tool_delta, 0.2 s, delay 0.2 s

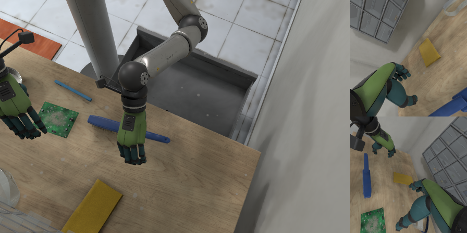R -335 747 284, 0 100 0, 50 0 -87, 96, tips 15 -12 123, 21 106 124, 4 106 125, -13 107 122, -28 104 102. L -64 829 216, 27 94 -21, 34 10 93, 55, tips 15 -12 124, 21 -82 126, 4 -82 125, -12 -83 122, -28 -85 109. Camera 1872, 5 93 35, 100 -5 0

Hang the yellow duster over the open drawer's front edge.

R500500500500500500500 L543414514508492523501t500500500i500500500m500500500r500500500
